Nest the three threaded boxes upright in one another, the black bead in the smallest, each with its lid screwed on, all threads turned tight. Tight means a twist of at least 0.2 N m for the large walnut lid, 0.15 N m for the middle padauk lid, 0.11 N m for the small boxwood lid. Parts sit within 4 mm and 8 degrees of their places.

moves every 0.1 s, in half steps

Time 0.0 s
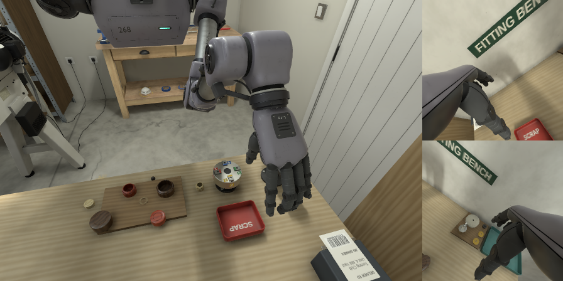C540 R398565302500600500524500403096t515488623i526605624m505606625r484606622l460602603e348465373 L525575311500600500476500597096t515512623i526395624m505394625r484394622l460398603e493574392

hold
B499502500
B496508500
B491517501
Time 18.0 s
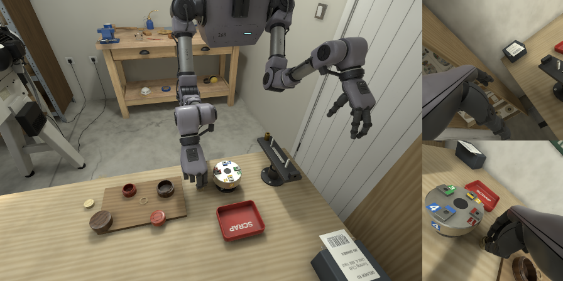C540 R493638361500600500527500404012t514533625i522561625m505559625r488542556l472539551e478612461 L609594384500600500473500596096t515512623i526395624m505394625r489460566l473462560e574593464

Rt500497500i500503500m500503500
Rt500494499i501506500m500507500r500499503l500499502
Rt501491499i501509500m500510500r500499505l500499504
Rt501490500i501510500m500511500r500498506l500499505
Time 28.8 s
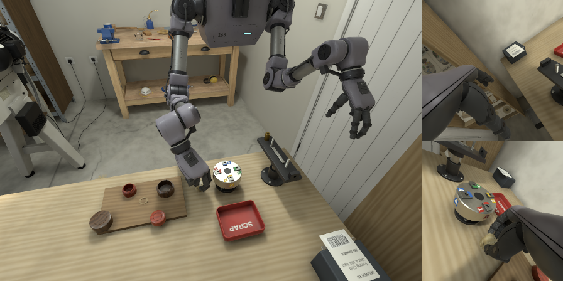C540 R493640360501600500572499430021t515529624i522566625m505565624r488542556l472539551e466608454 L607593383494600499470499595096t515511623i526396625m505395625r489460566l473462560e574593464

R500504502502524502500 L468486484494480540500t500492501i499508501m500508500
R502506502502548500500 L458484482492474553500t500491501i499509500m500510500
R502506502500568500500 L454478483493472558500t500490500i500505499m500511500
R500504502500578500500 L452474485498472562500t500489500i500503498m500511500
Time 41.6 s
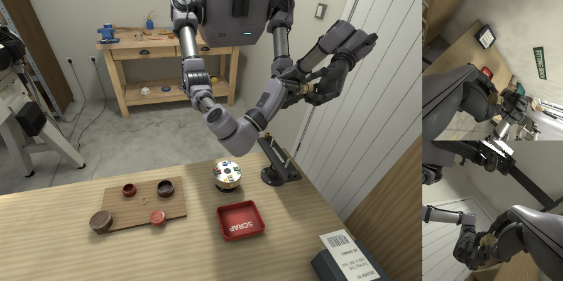C540 R561561377596500528492404528021t514530624i522566625m505566625r488543556l472540551e489582426 L568560380404500473482427566022t515472624i522435625m505436625r489460561l473463555e582595465

R498502502610502529500 L497500505392500471500r500500497l500500498
R498502502609502527500 L499500504390498471500
R498502502603502526500 L499500504397498474500i499516495m500515494r500499497l500499498
R500500500597502525500 L498500502401498475500
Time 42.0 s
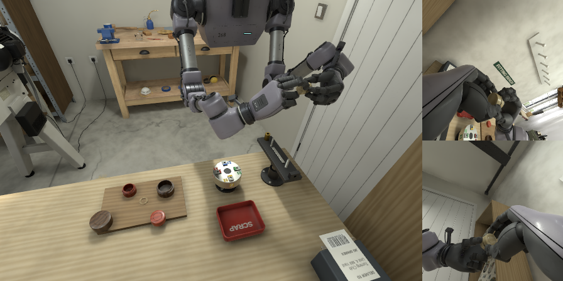C540 R561561378596501528515413454021t514529624i522566625m505566625r488543556l472540551e485602445 L568561380404501473473498596022t515472624i522435625m505435625r488459558l473462553e578605478

R500498498590504523500 L498500502410498477500
R502498500588504521500 L500500502412500479500r500499498l500499499
R502498500586502521500 L500502502412500477500
R502498498586502523500 L500502500412500477500
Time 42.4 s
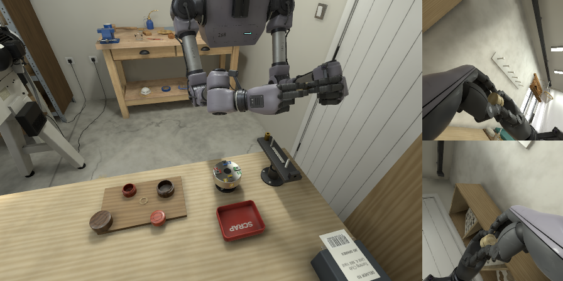C540 R561561378596500527525460412021t513529624i522565625m505565625r488543556l472540551e492609457 L568561380404501473479560577022t515471624i522435625m505435625r488458556l473461552e587608484

R502498498586500523500t506528489i499485495 L498502500414500479500r500499499l500499499
R502496498591500525500 L502502500410502477500
R504496499593500526500 L502502500407502476500
R504496499597500527500 L502500500399500473500
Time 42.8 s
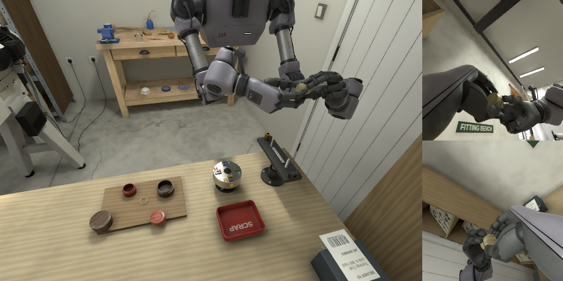C540 R561561378596500526525528407021t514529624i522565625m505565625r488543556l472540551e502605457 L567561380404500472494597523022t515471624i522435625m505435625r488457555l472460551e598601476

R502496500608498531500 L502502500390500471500
R504496497606498532500 L502500498392500471500
R502496498595498528500 L502500498405502474500
R500498500563498520500 L500502502437502482500
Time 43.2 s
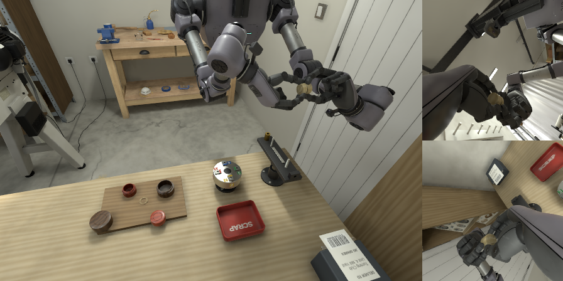C540 R561561378597500526513586451021t515529624i522566625m505565625r488543556l472540551e505594443 L568561380404498472512587453022t515471624i522435625m505435625r488457555l472460551e603581458

R500498500527496511500 L500502502474502491500
L500502502
hold
Lt503475491i499514495m500514494
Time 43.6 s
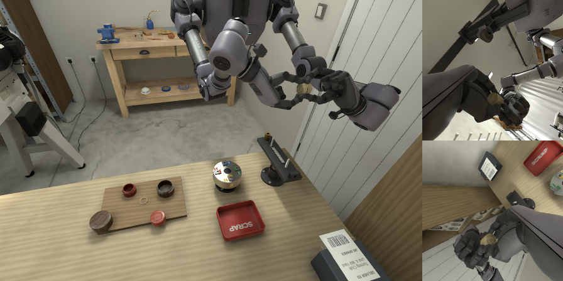C540 R561561378596501527511589456021t515529624i522566625m505565625r488543556l472540551e504591439 L568561380404499472514584448022t514471624i522435625m505435625r488457555l472460551e604577455

Lt501488497i499506498m500506498
Lt500501500i500499500m500500501
Lm500499500
hold
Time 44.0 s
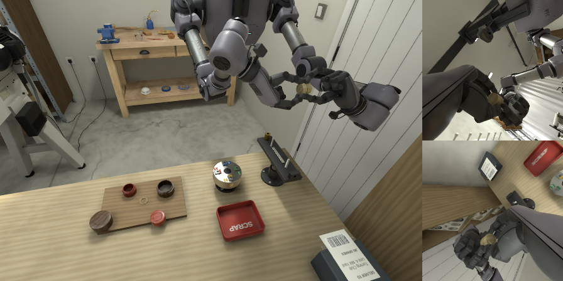C540 R561561378596501528511589456021t515529624i522566625m505565625r488543556l472540551e504591439 L568561380404499473514584448026t514474624i522433625m505433626r488457555l472460551e604577455

Lt500500499i500499500m500500499
Lt500501500i500499500m500499500
Lt500506500i501495500m500495500r500501502l500501501
Li501495500m500494500r500501505l500501504
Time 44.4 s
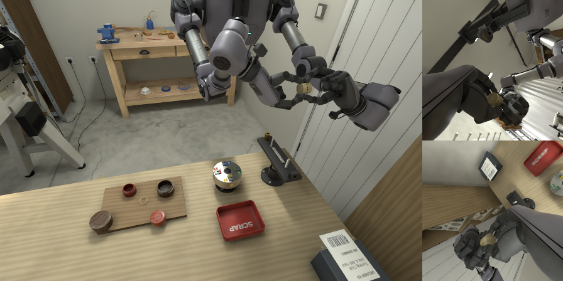C540 R561561378596501528511589456021t515529624i522566625m505565625r488543556l472540551e504591439 L568561380404499473514584448032t514477624i523430625m505430625r488458556l472461552e604577455

Lm500494499r500503506l501502505
Lt501501501i500499500m500495500r500502506l500502505
R500500502474500493500 L500500500526500505500r500501505l500501504
R500502502439500482500 L500500500560500516500r500500504l500500503
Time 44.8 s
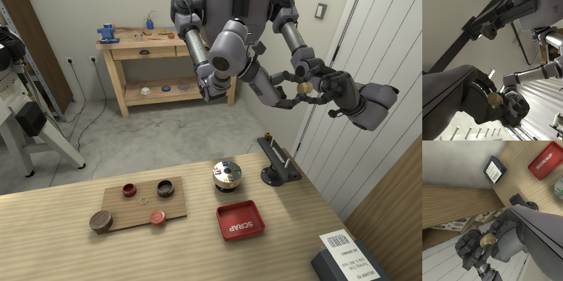C540 R561560377596501528515582445021t516529624i522566625m505565625r488543556l472540551e505592441 L568561379404501473512590459038t515479625i523427625m505425625r489460564l473463558e604579457

R499504504411500475500 L499502504591500525500m500501500
R498502502394502470500 L499500504606500530500m500502500l500500501
R500500500394502470500 L500498502606498530500m500503500
R500502500398502471500 L500498502602498529500
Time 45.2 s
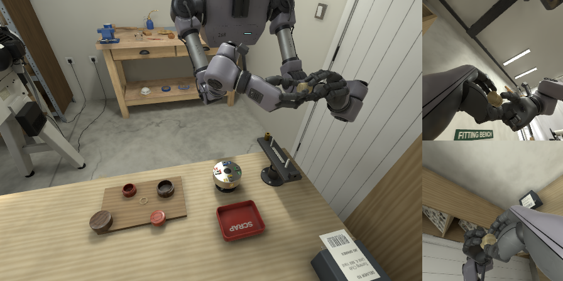C540 R561561378596501528527519406021t516529624i522566625m505565625r488543556l472540551e503603454 L568562380404502474493595532037t515479625i523427625m505427625r489460566l473463559e599599473

R498502498405502472500 L498496500595498528500
R498502498413502473500 L500496500587498527500
R498498500413502473500 L502500500589496525500
R501492504413500473500t502525490m500487495 L504506497588496523500m500503499
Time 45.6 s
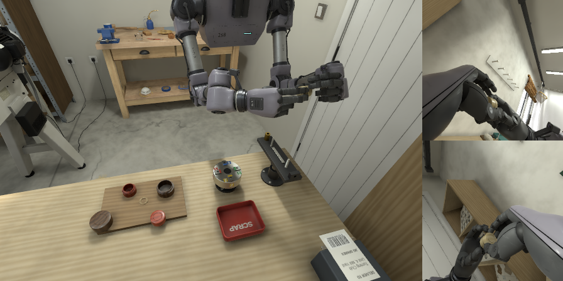C540 R561563377596502527525462411021t517531623i522569626m505566625r488543556l472540551e493608458 L567559381403500475480561576037t515479625i523427625m505426626r489460566l473463559e588608483

R501484506411498473500t501526489m500486494 L507512493590496523500m500503499
R500498498412500477500i499484495m500488495 L501498496589498525500
R499500496409500473500 L499498496593498524500m500502500
R497498496407500472500 L500498498595500524500m500500501
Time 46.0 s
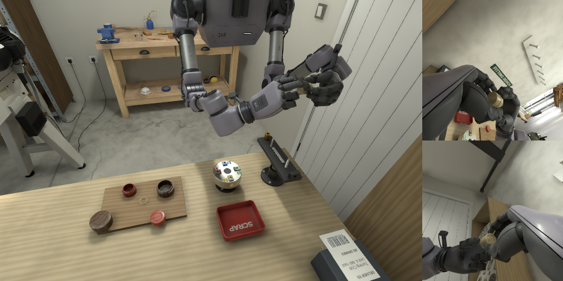C540 R561562378596500527511409461021t516530623i522567625m505566625r488543556l472540551e485604447 L568561380404500473473489596036t515479625i523427625m505429625r489460566l473463559e578606480

R498498498400500471500 L502498498599500525500m500499500
R500498498392500471500 L502496498608500529500m500499500
R499496496392498471500 L501498496608500529500
R500496498399498473500 L504500497599500525500
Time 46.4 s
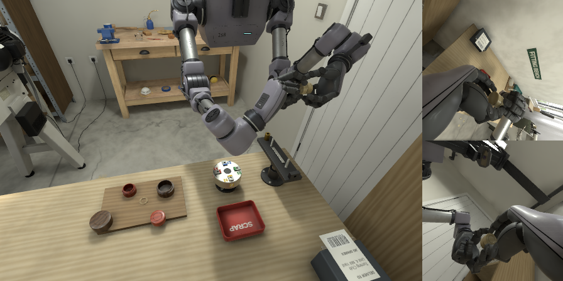C540 R561561377597499526489407536021t516530623i522567625m505566625r488543556l472540551e488586429 L568561380404499472484421559036t515479625i523427625m505428625r489460566l473463559e580596467

R498498502423498481500t504527489m500487495 L502500498575502518500
R498500502462496491500 L500500500538502509500
L500500502
R500500502
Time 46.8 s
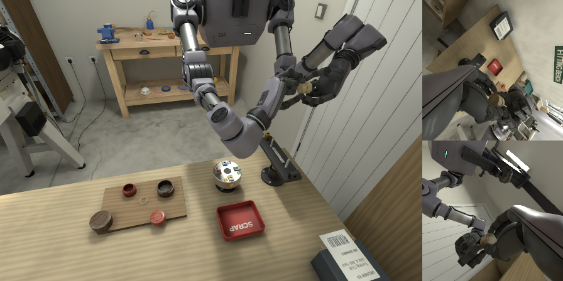C540 R561561377596499527482420558021t516530623i522567625m505566625r488543556l472540551e491573421 L568561379404500472490408537036t515479625i523427625m505428625r489460566l473463559e585590461

hold
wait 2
L502500500t500496500i500503500m500503500
R500500498500498498500 L502498500t500494500i500505500m500505500
Li500505500
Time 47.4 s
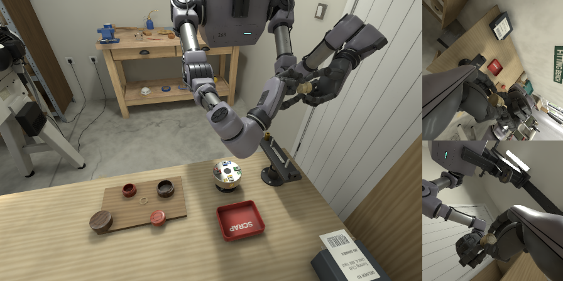C540 R561561377596499528482420557021t516530623i522567625m505566625r488543556l472540551e492572421 L568560380404500472489408537031t515476625i523430625m505430625r489460566l473463559e585590461

Lt500495500i500505500m500505500
Lt500499500i500505500m500505500
Li500505500m500501500
R500500500 Lt500492498i500503499m500502499
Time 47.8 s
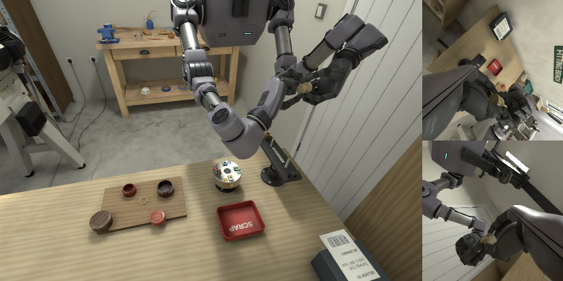C540 R561561377596498529481420557021t516530623i522567625m505566625r488543556l472540551e492571420 L568560379404500472489408537026t515475625i522435626m505434626r489460566l473463559e585590461

R500502500506500501500 L498500500494500499500t501479494i499507498m500507497r500499498l500500498
R500502500533500510500 L498500500468500492500t502475492i499509497m500510496r500500497
R500502500563500518500 L498500500437500482500i499510497r500500497l500500497
R499502504586500523500 L498502502414500477500t502476492i499512496m500512495r500500497
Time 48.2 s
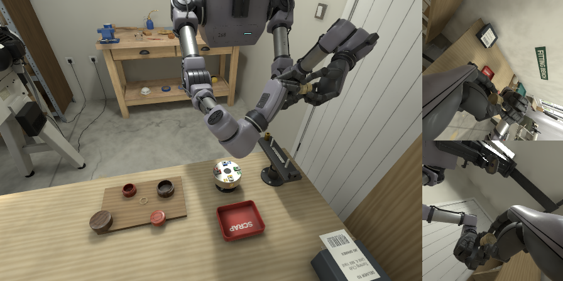C540 R561561377596499528490405531021t516530623i522567625m505566625r488543556l472540551e490580425 L568560379404500473482425563022t515471624i522434625m505434625r489460563l473463557e582594465

R500502502601500525500 L498502502401500473500t502474491i499514496m500514495r500500497l500500498
R501500504608502527500 L499502504394500472500t503471489i499515495m500515494l500500498
R501500504606502528500 L498500502394498472500t503470488i499515495m500516494r500499497l500500498
R500500502597502523500 L498500502403498475500i499516495m500516493l500499498
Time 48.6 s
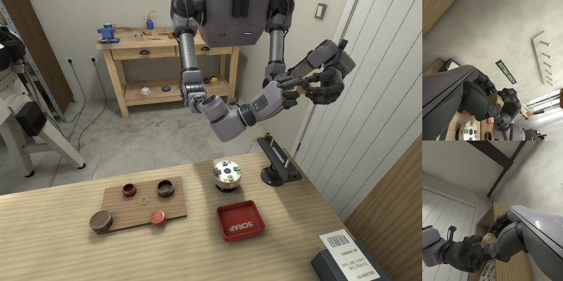C540 R561562378596500528512410458021t516530623i522567625m505566625r488543556l472540551e485601444 L568560380404501473473493596021t515471624i522435625m505434625r488459559l473462554e578605477

R500498502590502521500 L498502502410498477500r500499497l500499498
R500498502586502521500t504528489 L498502500414500479500
R500498500584502522500 L498502500416500480500
R502496500584504522500 L500502500414500479500r500499499l500499499
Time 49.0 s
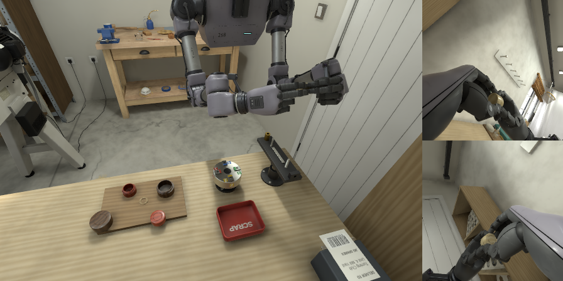C540 R561561378596499527523455414021t517530624i522567625m505565624r488543556l472540551e490609457 L567561380404500473478554581021t515471624i522435625m505434625r488459557l473462553e585608484

R502496500586502523500 L500502500414500479500
R502496500586502523500 L502502498414500479500
R502494498580500523500 L502502498418500480500l500499499
R504496499571500520500 L502500500425500480500
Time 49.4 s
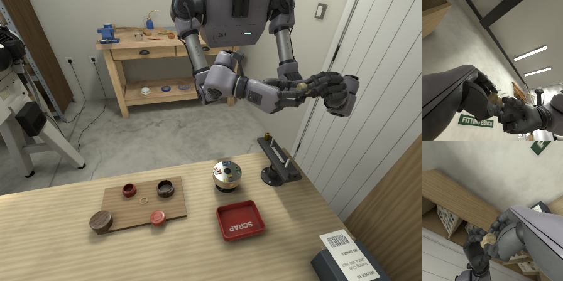C540 R561561378597500525525516404021t516530624i522567625m505565625r488543556l472540551e501606459 L568561380404500472490593534021t516471624i522435625m505434625r488458556l472460551e597603478

R502496500559500519500 L502500500440500484500
R500498500544500514500 L502500500457500488500
R500500500526500509500 L500502500474500493500
Rt507529488i499485496 Lt499471489r500499500
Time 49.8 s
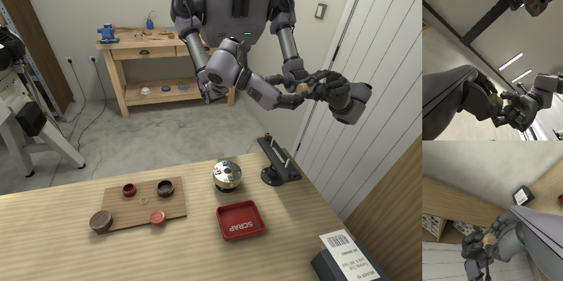C540 R561561378597501525522543412021t514530623i522567625m505566625r488543556l472540551e505602454 L568561380404500472497600508021t519470624i522435625m505434625r488458556l472460551e600597471

hold
R500500500 L500500500
Lt499474490i499514495m500514494
R500500500502500500500 Lt498488497i500507498m500506498
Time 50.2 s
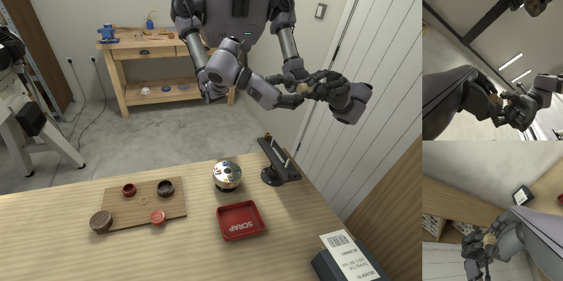C540 R561561378597501525522542412021t515530623i522567626m505566625r488543556l472540551e505602454 L568561380404500472497600508021t519470624i522435625m505434625r488457556l472460551e600596471

R500500500 Lt500501500i500499500m500500501
Rt508528488 Lm500499500
hold
Rt505527489m500488495 L500500500498502500500t499500500i500499500m500499499
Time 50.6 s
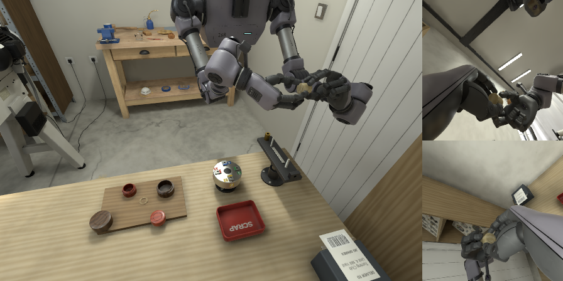C540 R561561378597501525522543412021t520531623i522568626m505565625r488543556l472540551e505602454 L568561380404500472497600508025t519472624i522433626m505432625r488457556l472460551e600596471

Rt502523491i499485495m500491496 Lt499501500i500498500m500499500
Rt501523491 Lt499506500i501495500m500495500r500501501l500501501
Rt500523491m500491497 Lt498507500i500495500m500493500r500502505l500501504
Ri499485496 Lt498505500i500497500r500501505l500501504
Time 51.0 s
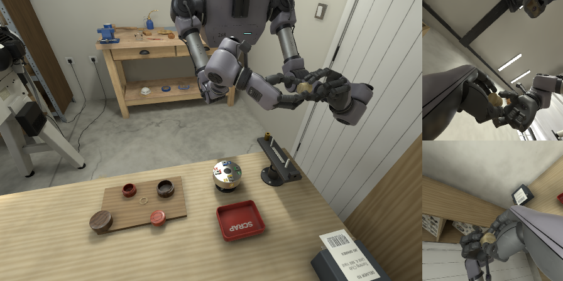C540 R561561378597501525522543413021t520531623i522568626m505565625r488543556l472540551e505602453 L568561380404499473497600507036t517478625i523428626m505426625r488458559l473461553e600596470

Lt498502500m500499500r500501505l500501505
R483500495t500524491 Lm500502500r500501505l500501504
R461500489 Lt499500500l500501504
R434512478497500505500 Lr500501503
